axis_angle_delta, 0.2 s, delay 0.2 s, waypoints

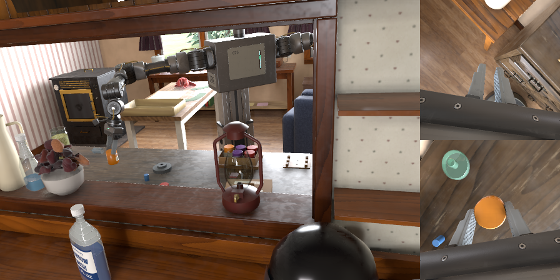R 250 -789 126, 11 -30 -95, -95 -32 -1, 48. L 526 343 171, 43 -3 -90, -7 -100 0, 16. Camera 1903 -794 753, -89 27 -37, 33 94 -10

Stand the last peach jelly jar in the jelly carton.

right position: 2.7 7.5 4.6; rotation: -0.01 0.00 1.00 10.8; gripper: 3.6
left position: 0.0 0.0 0.0; rotation: -0.99 0.11 -0.10 0.1
